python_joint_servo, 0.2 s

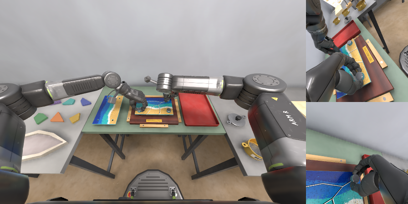R joints 90 23 -98 96 52 -92 106, 531 -90 65, -1 0 -100, 86 -51 0, 19, tips 16 29 124, 23 63 125, 6 64 125, -10 40 65, -21 39 59. L joints 90 41 -97 98 109 -52 -40, 450 80 66, 0 1 -100, -4 100 1, 17, tips 15 -31 124, 24 -63 125, 6 -62 125, -10 -40 63, -21 -40 57. Torso joints 300. Base. Head 0 46. Camera 91 1 529, 66 0 -75, 0 -100 0
right.servo_j([1.570, 0.400, -1.704, 1.683, 0.902, -1.607, 1.856])
right.gripper.move(0.019)
right.move_thumb(0.016, 0.029, 0.124)
right.move_index(0.023, 0.063, 0.125)
right.move_middle(0.006, 0.064, 0.125)
right.move_ring(-0.010, 0.040, 0.065)
right.move_little(-0.021, 0.039, 0.059)
left.servo_j([1.564, 0.719, -1.689, 1.713, 1.910, -0.901, -0.692])
left.gripper.move(0.017)
left.move_thumb(0.015, -0.031, 0.124)
left.move_index(0.024, -0.063, 0.125)
left.move_middle(0.006, -0.062, 0.125)
left.move_ring(-0.010, -0.040, 0.063)
left.move_little(-0.021, -0.040, 0.057)
torso.move(0.300)
base.move(0.000, 0.000, 0.000)
head.move(0.000, 0.806)

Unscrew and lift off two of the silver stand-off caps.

right.servo_j([1.577, 0.511, -1.714, 1.768, 0.868, -1.375, 1.564])
right.gripper.move(0.004)
right.move_thumb(0.016, 0.037, 0.122)
right.move_index(0.023, 0.060, 0.124)
right.move_middle(0.006, 0.057, 0.123)
right.move_ring(-0.010, 0.040, 0.063)
right.move_little(-0.021, 0.039, 0.057)
left.servo_j([1.644, 0.765, -1.803, 1.859, 1.627, -0.723, -0.142])
left.gripper.move(0.002)
left.move_thumb(0.017, -0.046, 0.119)
left.move_index(0.022, -0.054, 0.122)
left.move_middle(0.006, -0.054, 0.122)
left.move_ring(-0.010, -0.040, 0.061)
left.move_little(-0.020, -0.040, 0.056)
